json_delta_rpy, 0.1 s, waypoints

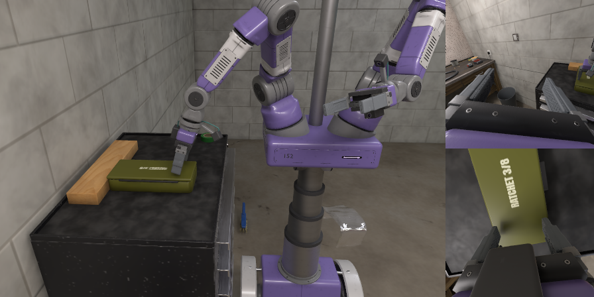R 260 -467 76, 0 -29 -96, -100 5 -1, 84. L 406 -40 306, 58 -81 -7, -78 -53 -33, 94. Camera 1139 -278 536, -91 -6 -42, -6 100 0

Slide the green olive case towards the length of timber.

{"right": {"position": {"x": -0.4, "y": 22.0, "z": 14.0}, "rotation": {"roll": -0.7, "pitch": -2.1, "yaw": -7.0}, "grip": 0.47}, "left": {"position": {"x": -0.2, "y": 0.8, "z": -0.1}}}
